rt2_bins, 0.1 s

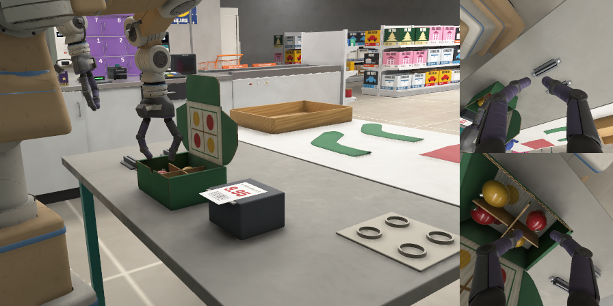R 370 -23 98, 1 0 -100, -47 88 0, 46, tips 0 -31 146, 0 31 147. L 350 282 201, 14 -11 -98, 65 76 0, 18, tips 0 17 146, 0 -17 147. Base. Camera -194 -915 358, 65 72 -24, 74 -67 -3

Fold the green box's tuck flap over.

0 128 128 136 128 128 128 160 128 128 128 128 128 128 128 128 128 128 128 128 219 128 128 128 128 128 128 128 128 128
